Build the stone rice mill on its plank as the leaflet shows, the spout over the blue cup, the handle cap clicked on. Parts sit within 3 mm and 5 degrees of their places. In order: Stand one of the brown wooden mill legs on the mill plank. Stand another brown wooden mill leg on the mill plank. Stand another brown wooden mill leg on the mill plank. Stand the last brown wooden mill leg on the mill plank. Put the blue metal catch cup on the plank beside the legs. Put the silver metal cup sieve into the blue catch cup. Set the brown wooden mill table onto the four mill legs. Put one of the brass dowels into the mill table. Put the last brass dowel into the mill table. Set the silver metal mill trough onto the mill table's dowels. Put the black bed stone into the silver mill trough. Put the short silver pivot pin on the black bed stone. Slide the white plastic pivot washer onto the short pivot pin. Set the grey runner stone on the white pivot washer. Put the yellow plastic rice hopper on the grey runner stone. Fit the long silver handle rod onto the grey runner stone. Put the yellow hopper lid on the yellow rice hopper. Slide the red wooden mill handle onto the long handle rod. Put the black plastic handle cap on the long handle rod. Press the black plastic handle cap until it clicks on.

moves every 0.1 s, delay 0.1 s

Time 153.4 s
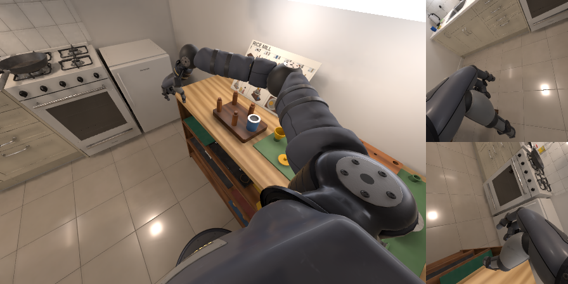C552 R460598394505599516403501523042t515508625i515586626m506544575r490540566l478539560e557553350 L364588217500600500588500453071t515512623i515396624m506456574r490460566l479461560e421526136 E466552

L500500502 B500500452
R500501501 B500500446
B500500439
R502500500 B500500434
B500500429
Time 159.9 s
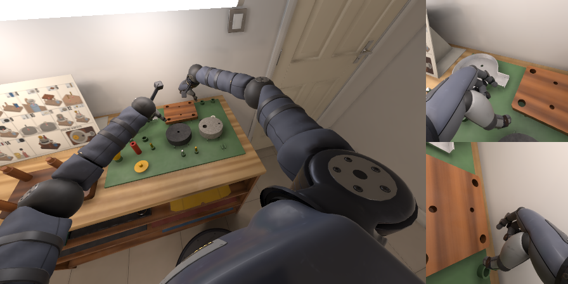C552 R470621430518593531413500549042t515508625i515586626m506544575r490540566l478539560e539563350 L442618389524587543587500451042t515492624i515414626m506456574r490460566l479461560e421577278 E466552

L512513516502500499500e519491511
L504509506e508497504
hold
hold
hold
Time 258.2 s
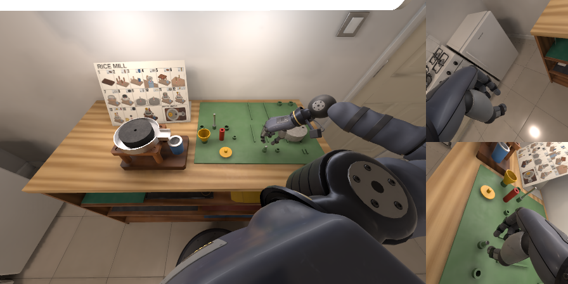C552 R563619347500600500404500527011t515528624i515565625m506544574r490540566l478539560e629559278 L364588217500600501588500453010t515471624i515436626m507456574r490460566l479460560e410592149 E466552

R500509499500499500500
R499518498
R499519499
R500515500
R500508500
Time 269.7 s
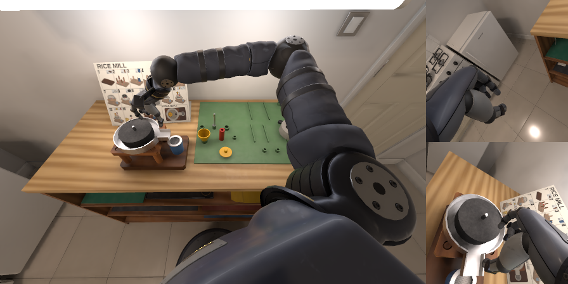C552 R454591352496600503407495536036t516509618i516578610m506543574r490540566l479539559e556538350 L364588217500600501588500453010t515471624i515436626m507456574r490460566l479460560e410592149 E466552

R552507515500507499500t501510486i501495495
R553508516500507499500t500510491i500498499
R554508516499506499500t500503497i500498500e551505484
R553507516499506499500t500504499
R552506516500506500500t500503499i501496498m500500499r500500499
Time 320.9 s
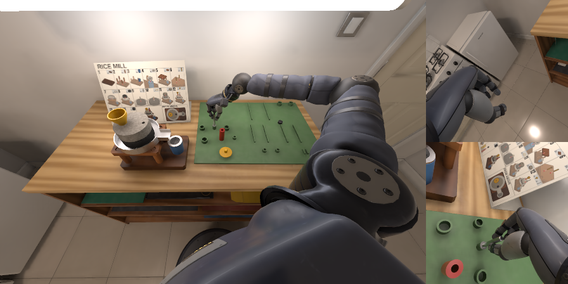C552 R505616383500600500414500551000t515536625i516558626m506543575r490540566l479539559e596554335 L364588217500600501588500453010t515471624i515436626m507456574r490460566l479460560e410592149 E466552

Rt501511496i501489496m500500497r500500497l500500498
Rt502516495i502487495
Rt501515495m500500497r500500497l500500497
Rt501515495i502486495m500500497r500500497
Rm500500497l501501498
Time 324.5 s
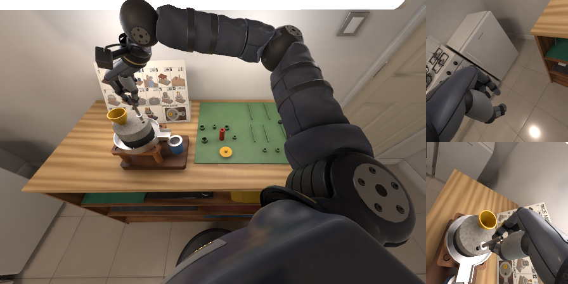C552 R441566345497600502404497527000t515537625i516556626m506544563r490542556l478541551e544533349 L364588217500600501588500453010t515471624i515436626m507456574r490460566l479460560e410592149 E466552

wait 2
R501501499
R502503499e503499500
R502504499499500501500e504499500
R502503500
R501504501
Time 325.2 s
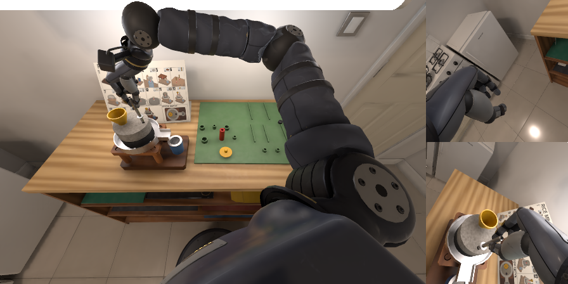C552 R442568344496600501404496527000t515537625i516556626m506544563r490542556l478541551e546533349 L364588217500600501588500453010t515471624i515436626m507456574r490460566l479460560e410592149 E466552

R499505502
R499505501
R500504500
R500504500
R500504500
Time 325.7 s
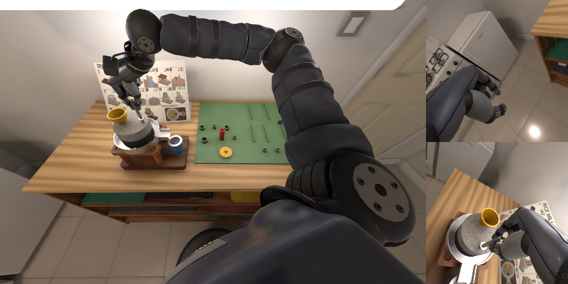C552 R441570345496600501404496527000t515537625i516556626m506544563r490542556l478541551e546534350 L364588217500600501588500453010t515471624i515436626m507456574r490460566l479460560e410592149 E466552

R500505499
R501505499
R501504500
R500504500t503514495m500501500r499501500
R500504500
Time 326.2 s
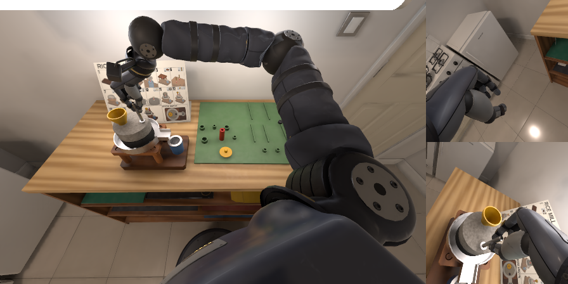C552 R441573345496600501404496527000t515537625i516556626m506544563r490542556l478541551e546536350 L364588217500600501588500453010t515471624i515436626m507456574r490460566l479460560e410592149 E466552

R500504500
R500503500
hold
hold
Rt500508497i501491497
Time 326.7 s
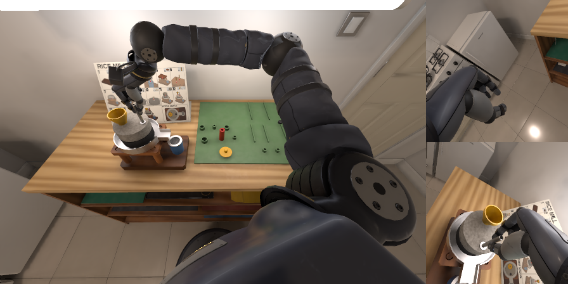C552 R441574345496600501404496527000t516537625i516556626m506545563r490543556l478541551e546536350 L364588217500600501588500453010t515471624i515436626m507456574r490460566l479460560e410592149 E466552

Rt500501500i500498500
Rt500499500i500501500
Rt500498500i500502500
Rt500497499i499504499
Rt500494499i499507499m500500502r500499501l500499501
Rt499492500i499508499m500501504r500497503l501498503
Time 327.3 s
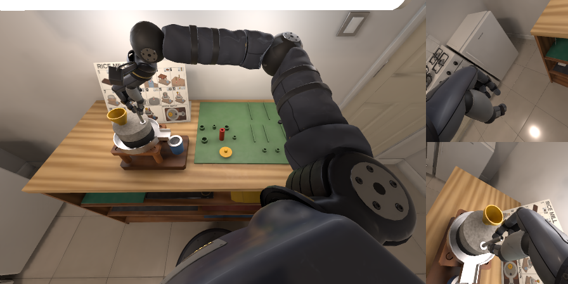C552 R441574345496600501404496527004t516534624i516560626m507545563r490543556l478541551e546536350 L364588217500600501588500453010t515471624i515436626m507456574r490460566l479460560e410592149 E466552

R500500500t499494500m500499506r500498506l501498505
Rm500499503
Rm500498505r500500503
Rm500499505r500500502l500500502
Rm500500505r500500502
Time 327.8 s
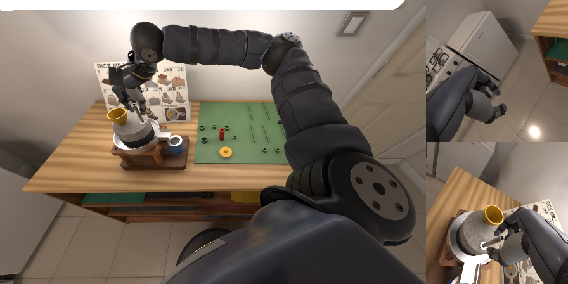C552 R441574345496600501404496527013t515527624i515567625m507543570r490540562l479539556e546536350 L364588217500600501588500453010t515471624i515436626m507456574r490460566l479460560e410592149 E466552

Ri500499500r500500502l500500502
Rr500500502
Rr500500502l501500502
R500495500t500498500i500502500r500500502
R500483500i500502500
R504472500500499500500
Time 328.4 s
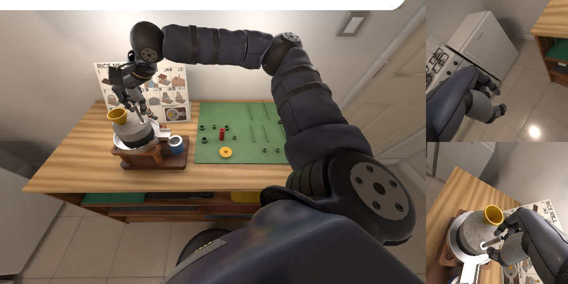C552 R441573345496600501404496527015t515526624i515568625m507544574r490540566l479539559e546535350 L364588217500600501588500453010t515471624i515436626m507456574r490460566l479460560e410592149 E466552

R515469500500497500500
R527479500500495500500
R538501500500493500500e536505499
R543520501500492499500
R544530501500491499500
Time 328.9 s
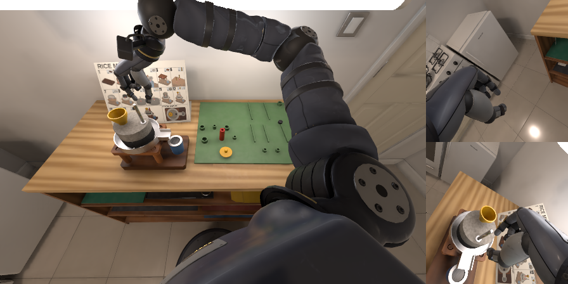C552 R456567345496600501402496518016t515525624i515568625m507544574r490540566l479539560e560536349 L364588217500600501588500453010t515471624i515436626m507456574r490460566l479460560e410592149 E466552

R542533500499491499500
R541533500499492499500
R541533500500492499500
R542533500500492499500
R542533501500492499500
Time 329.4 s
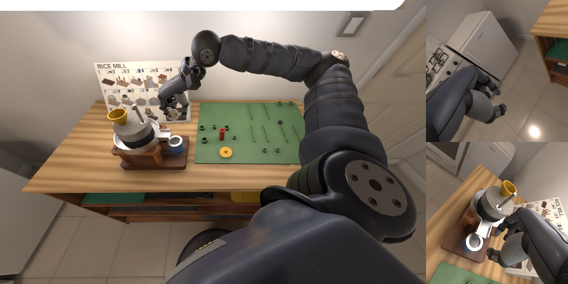C552 R479585345497600501400497502016t515525624i515568625m507544574r490540566l479539560e583547343 L364588217501600501588500453010t515471624i515436626m507456574r490460566l479460560e410592149 E466552

R542532501500492499500
R541532500500492499500
R541533499500492499500
R541533500500492499500
R542533500500492499500
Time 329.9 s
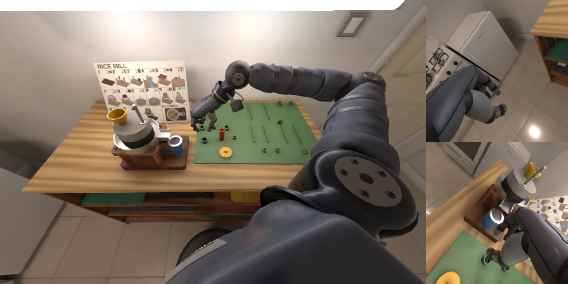C552 R499600345498600501401498489016t515525624i515568625m507544574r490540566l479539560e602553330 L364588217501600501588500453010t515471624i515436626m507456574r490460566l479460560e410592149 E466552

R539534501500492499500
R534537501500493499500
R526535500500494499500
R516529500500496499500
R508521500500497500500
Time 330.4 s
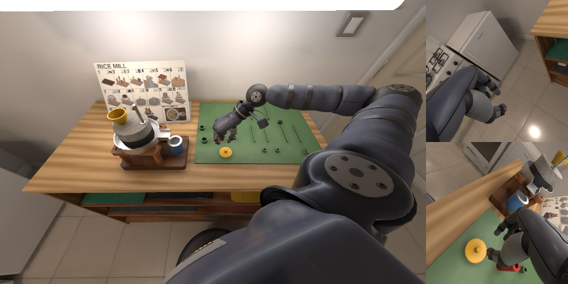C552 R517620345500600500403500476016t515525624i515568625m507544574r490540566l479539560e610554322 L364588217500600501588500453010t515471624i515436626m507456574r490460566l479460560e410592149 E466552

hold
R501503500
hold
hold
R499508499499501499500
R499515499
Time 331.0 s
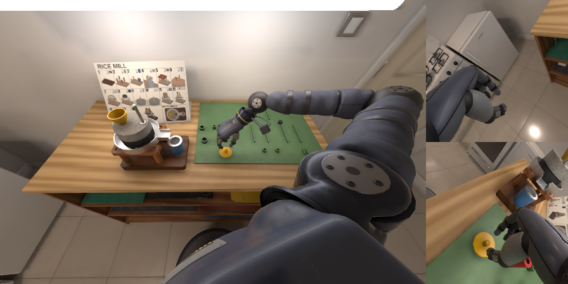C552 R518624345500600500403500475016t515525624i515568625m507544574r490540566l479539560e610554323 L364588217500600501588500453010t515471624i515436626m507456574r490460566l479460560e410592149 E466552

R500516499
R501512500
R500507500
hold
hold
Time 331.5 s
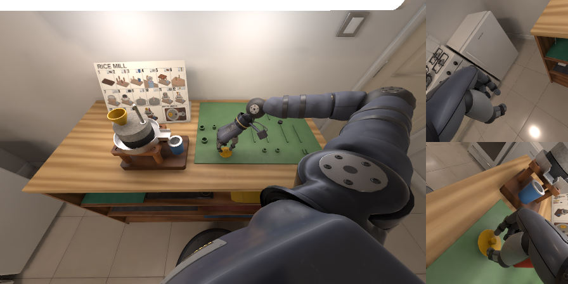C552 R518629344500600500403500475016t515525624i515568625m507544574r490540566l479539560e608556324 L364588217500600501588500453010t515471624i515436626m507456574r490460566l479460560e410592149 E466552

hold
Rt500504500i500496500
hold
Rt500504500i500496500
Rt500504500i501496500
Ri501496500
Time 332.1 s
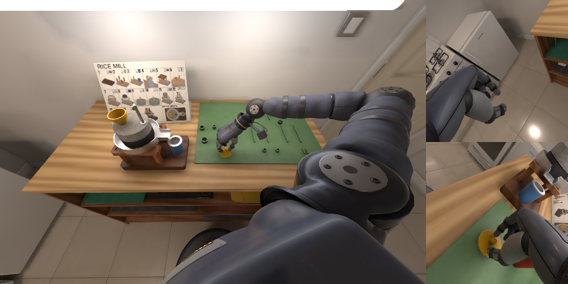C552 R518629344500600500403500475010t515529624i515564625m507544574r490540566l479539560e609556324 L364588217500600501588500453010t515471624i515436626m507456574r490460566l479460560e410592149 E466552

Rt499503500i500496500
Rt500503500i500496500
Rt500503500i500496500
Rt500504500i500496500
Rt500501499i500498499
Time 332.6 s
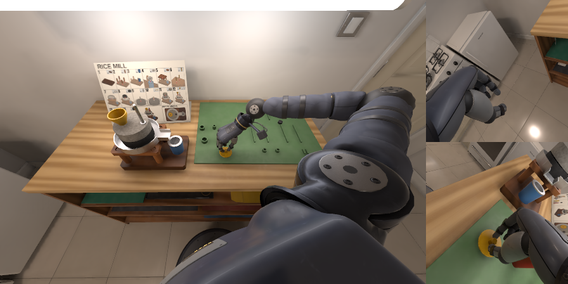C552 R518629344500600500403500475004t515533624i516559626m507544574r490540566l479539560e609556324 L364588217500600501588500453010t515471624i515436626m507456574r490460566l479460560e410592149 E466552

Rt501506498i501494498m500500498r500500498l500500499
Rt501510497i502490496m500500497r500500497l500500497
Rt501511497m500500497l501500497
Ri502490497m500500497r500500497
Rm500500497r500500497l501501497
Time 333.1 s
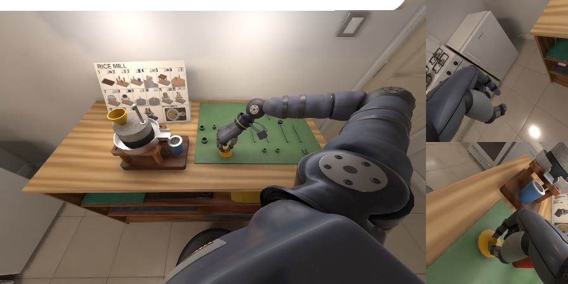C552 R518629344500600500403500475002t515534624i516558625m507544571r490540563l479539557e609556324 L364588217500600501588500453010t515471624i515436626m507456574r490460566l479460560e410592149 E466552

Rm500500497
Rm500500497r500500497l500500498
R500494499m500500497r500501497l500500498
R500484499
R494474495500502500500m500500497r500501498l500501498
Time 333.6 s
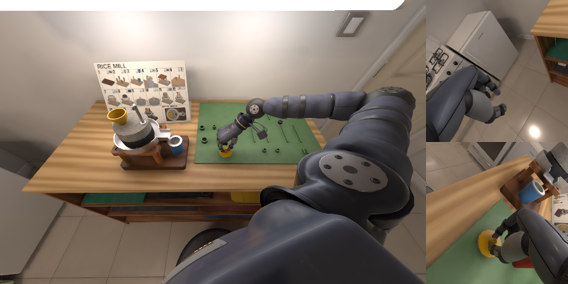C552 R518628344500600500403500475002t515534624i517558625m507544566r490541559l479540553e609555323 L364588217500600501588500453010t515471624i515436626m507456574r490460566l479460560e410592149 E466552

R486467487500503500500
R478466479500504499500
R471468474500505499500t502510497m500501498r500501499l500501499
R465471472500506500500e484497517 Le500500499
R462474472500506501500
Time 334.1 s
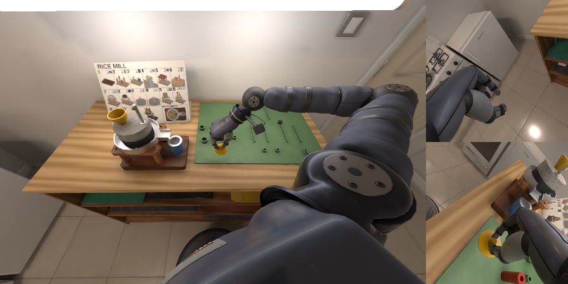C552 R505610333501600500401501483002t515534624i517558625m507545563r490542557l478541551e606554327 L364588217500600501588500453010t515471624i515436626m507456574r490460566l479460560e410592149 E466552

R460475474500506501500r499501499
R459476476499506500500
R457475480499507500500
R456474484500507500500e451490529
R455473489500507501500e449486525
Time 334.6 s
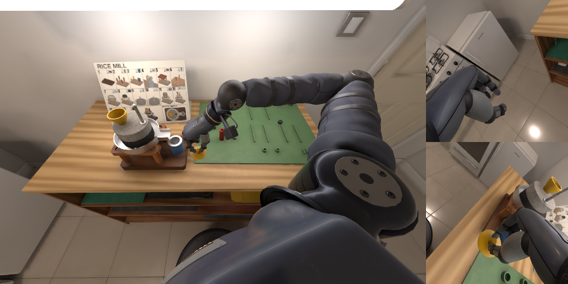C552 R485598322500600500400500494002t516534624i517558625m507545562r490543556l478541551e584551342 L364588217500600500588500453010t515471624i515436626m507456574r490460566l479460560e410591149 E466552

R455473493500507501500e447484520
R454474498500507500500e447483516
R454473503500507500500
R455473508500507500500
R456474512500507501500
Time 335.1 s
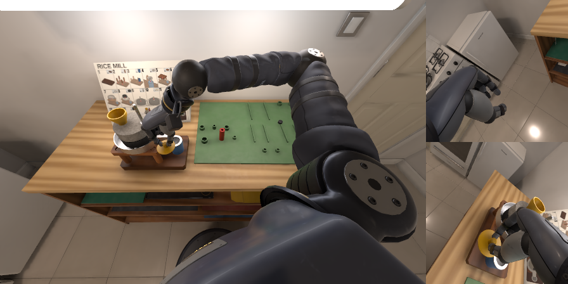C552 R461583321501600499400501507002t516534624i517558625m507545562r490543556l478541551e557542350 L364588217500600500588500453010t515471624i515436626m507456574r490460566l479460560e410591149 E466552

R457475516500507501500
R458475520500506501500
R459476524501506500500
R461477528501506500500e466485494
R462481530500506501500
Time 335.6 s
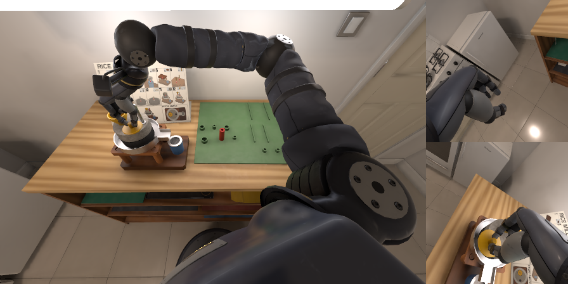C552 R438570332501600499402501518002t516534624i517558625m507545562r490543556l478541551e536535349 L364588217500600501588500453010t515471624i515436626m507456574r490460566l479460560e410591149 E466552

R464487531500506501500
R472497527501505500500
R482508519501503500500
R491511511501502501500
R498506505
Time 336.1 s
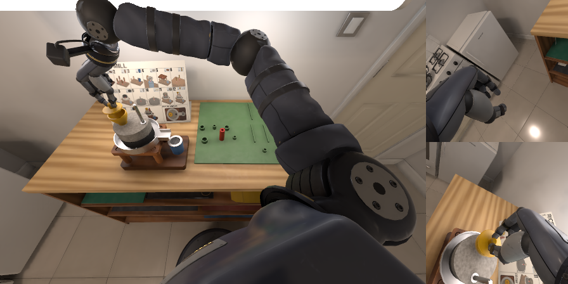C552 R423568345501600499404501526002t516534624i517558625m507545562r490543556l478541551e525535347 L364589217500600501588500453010t515471624i515436626m507456574r490460566l479460560e410592149 E466552

hold
hold
hold
hold
R500501500
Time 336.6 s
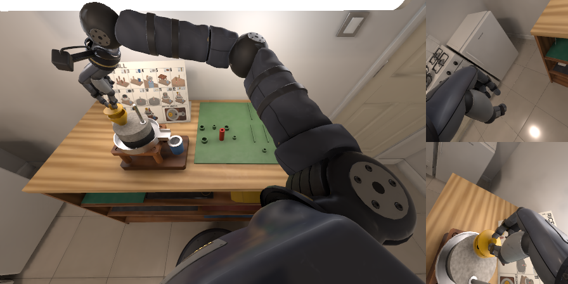C552 R423569345500600500404500527002t516534624i517558625m507545562r490543556l478541551e525536347 L364588217500600501588500453010t515471624i515436626m507456574r490460566l479460560e410592149 E466552

R501502500500500501500
R501503500
R501504500500500502500
R500504500
R500504500
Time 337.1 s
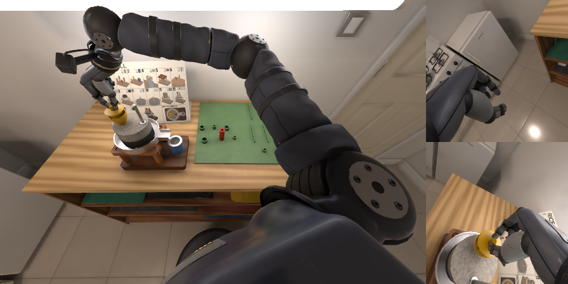C552 R423570345498600500404498527002t516534624i517558625m507545562r490543556l478541551e526537347 L364588217500600501588500453010t515471624i515436626m507456574r490460566l479460560e410592149 E466552

R500504500
R500504500
R500504500
R500504500
R500503500
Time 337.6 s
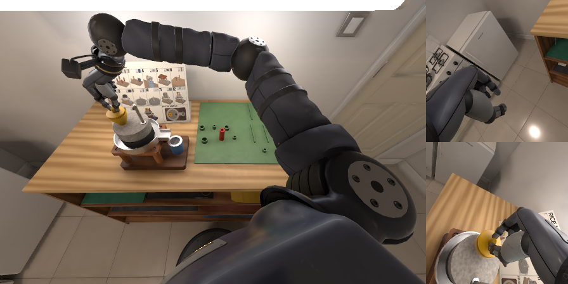C552 R423572345498600500404498527002t516534624i517558625m507545562r490543556l478541551e526538348 L364588217500600501588500453010t515471624i515436626m507456574r490460566l479460560e410592149 E466552

R500502500
hold
hold
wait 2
R500501500t501505499i500495499
Rt499500500i500499500
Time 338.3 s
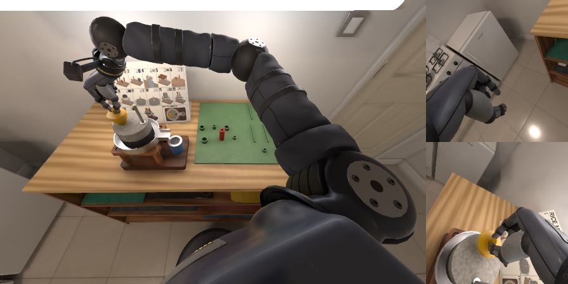C552 R423573345498600500404498527004t515533624i516558626m507545562r490543556l478541551e526538348 L364588217500600501588500453010t515471624i515436626m507456574r490460566l479460560e410592149 E466552

Rt500498500i500501500
Rt500497500i500503500
Rt501497500i500504500
Rt500493500i499508500m500500502r500499502l500499501
Rt500495500i499508500m500497504r500499504l501497503
Rt500495500m500499506l501498505
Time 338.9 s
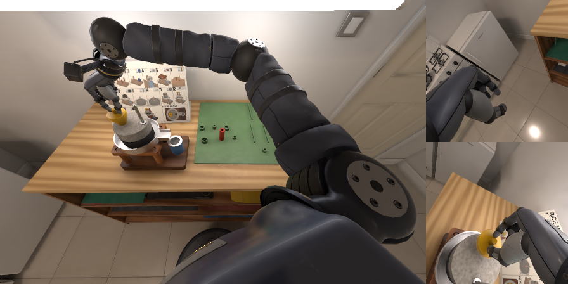C552 R423573345498600500404498527014t515526624i516567626m507543565r490541559l479539553e526539348 L364588217500600501588500453010t515471624i515436626m507456574r490460566l479460560e410592149 E466552

Rt500499500m499500506r500499506l500499503
Rm499500506l500500502
Rm500500502r500499505l500500502
Rm500500502r500500502
Rm500500502r500500502l501500502
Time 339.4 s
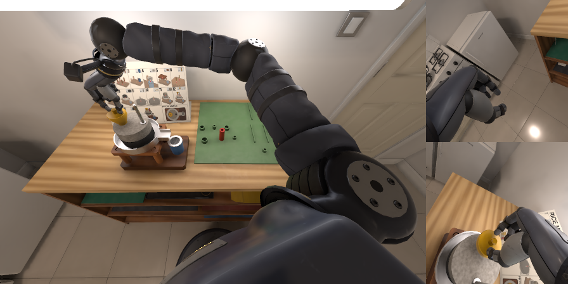C552 R423573345498600500404498527016t515525624i515569626m506543572r490540566l479539558e526539348 L364588217500600501588500453010t515471624i515436626m507456574r490460566l479460560e410592149 E466552

Rl501500502
Rm500500502
R501492501t500495500i500504499
R503479502l500500501e501487498
R511476510500501500500e510487500
R526484523500503500500e523494504
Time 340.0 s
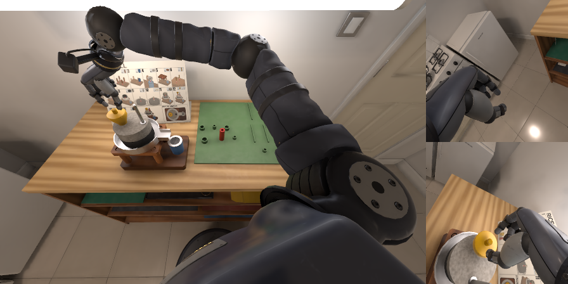C552 R425567347498600500404498527022t515521624i516573625m506543574r490540566l479539559e528535348 L364589217500600501588500453010t515471624i515436626m507456574r490460566l479460560e410592149 E466552

R538498532500504500500e535502507
R543511533500503500500
R544519530499503499500
R544523527500504499500
R545524523500504499500
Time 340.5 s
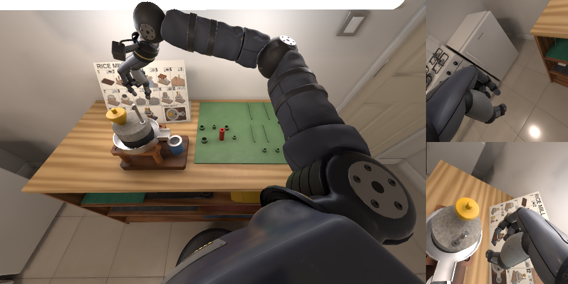C552 R449573364498600500406498535022t515521624i516573625m506543574r490540566l478539560e549540350 L364588217500600501588500453010t515471624i515436626m507456574r490460566l479460560e410591149 E466552

R546524519500504499500e544514498
R548523516500504500500e544512495
R549524513500504500500e547510491
R550525510500504499500
R550525506500504499500
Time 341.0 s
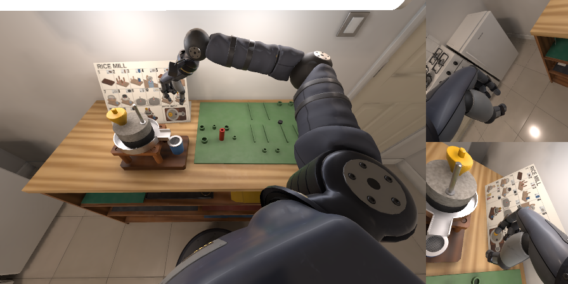C552 R472585371499600500409499541022t515521624i516573625m506543574r490540566l478539560e573546347 L364588217500600501588500453010t515471624i515436626m507456574r490460566l479460560e410591149 E466552

R550524502500503499500
R551523499499503499500
R551523495499504500500
R550524492500504500500
R548526490500503499500
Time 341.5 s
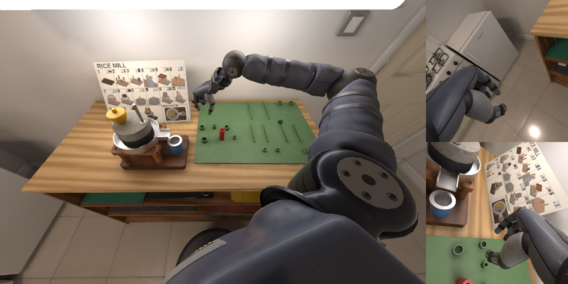C552 R499598370499600500412499547022t515521624i516573625m506543574r490540566l478539560e597552334 L364588217500600501588500453010t515471624i515436626m507456574r490460566l479460560e410591149 E466552

R543529489500503499500
R533529490499503499500
R520526494
R509518497500501500500
R502509499
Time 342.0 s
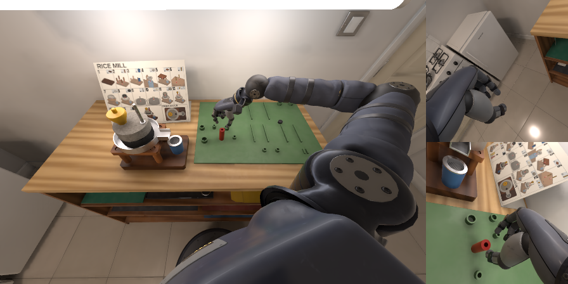C552 R514611366500600500414500551022t515521624i516573625m506543574r490540566l478539560e609553323 L364588217500600501588500453010t515471624i515436626m507456574r490460566l479460560e410591149 E466552

R500502500
hold
hold
R500512500
R500523499499500500500
R500524499
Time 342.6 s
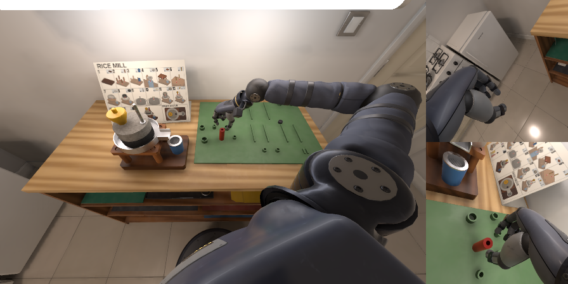C552 R514615365500600500414500551022t515521624i516573625m506543574r490540566l478539560e608554324 L364588217500600501588500453010t515471624i515436626m507456574r490460566l479460560e410591149 E466552

R500517500
R500509500
hold
hold
Rt500504500i500498500
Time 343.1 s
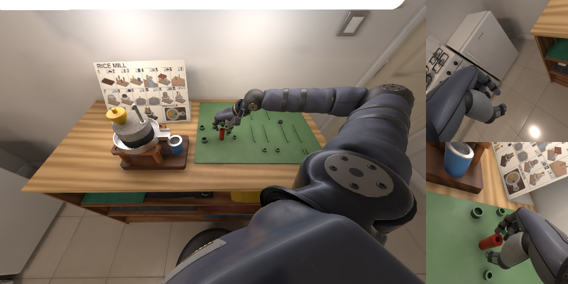C552 R514621365500600499414500551022t515521624i516573625m506543574r490540566l478539560e608554325 L364588217500600501588500453010t515471624i515436626m507456574r490460566l479460560e410591149 E466552

Rt500512500i500490500
hold
Rt500511500i500490500
Rt500499500i500496501
Rt500503498i500496498m500500499r500500499l500500499
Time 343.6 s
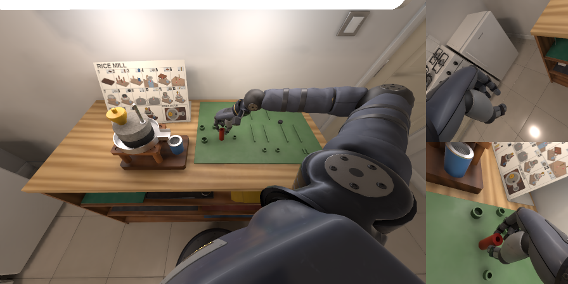C552 R514621365500600499414500551009t515530625i515565626m506543574r490540566l478539560e608554325 L364588217500600501588500453010t515471624i515436626m507456574r490460566l479460560e410591149 E466552

Rt501510496i502491496m500500497r500500497l501500497
Rt501514496i502490496
Rm500500497r500500497l501501497
Ri501489497m500500497r500500497l501501497
Rm500500497
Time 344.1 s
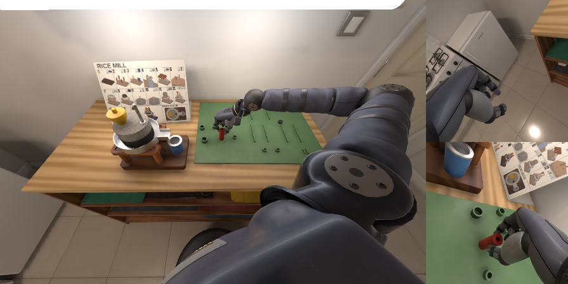C552 R514621365500600499414500551008t515531624i516564625m506543570r490540562l479540555e608554325 L364588217500600501588500453010t515471624i515436626m507456574r490460566l479460560e410591149 E466552

Ri501488497m500500497r500500497l500500498
hold
R500498500m500500497r500501497l500500498
R499490499
R498480499m500500497r500501498l500501498
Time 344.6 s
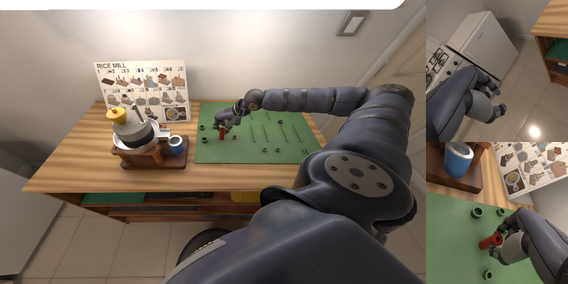C552 R514620365500600499414500551008t515531624i515564625m507543565r490541558l479540552e608554324 L364588217500600501588500453010t515471624i515436626m507456574r490460566l479460560e410591149 E466552

R493469498
R487462496m500501498r500501498l500501499
R477459494e487494514
R469459492e481492521
R464461490e474492524
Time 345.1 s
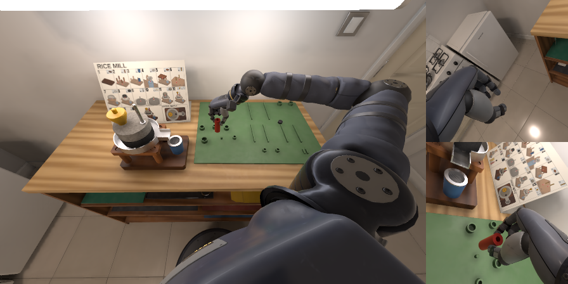C552 R503599362500600500414500551008t515531624i515564625m507544563r490542556l478541551e603552329 L364588217500600501588500453010t515471624i515436626m507456574r490460566l479460560e410592149 E466552

R462464489e470492524
R461465489e465490525
R460465489e463488524
R460465489e460485522
R460466488
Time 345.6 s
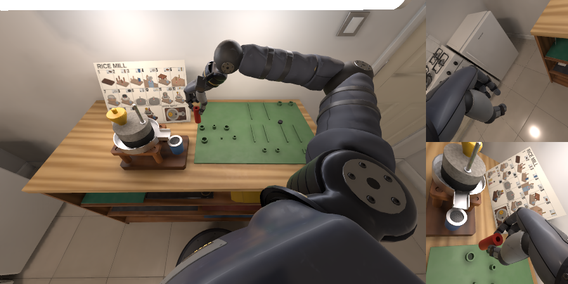C552 R484582357500600499414500551008t515531624i515564625m507544563r490542556l478541551e585546342 L364588217500600501588500453010t515471624i515436626m507456574r490460566l479460560e410592149 E466552

R460466488
R460466489
R460465489
R460466488
R460466488e456475502
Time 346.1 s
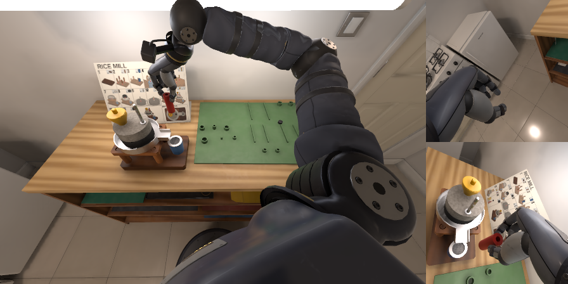C552 R463563351500600499414500551008t515531624i515564625m507544563r490542556l478541551e561536349 L364588217500600500588500453010t515471624i515436626m507456574r490460566l479460560e410592149 E466552

R461466489
R461469489
R462476489
R471491492
R483505495
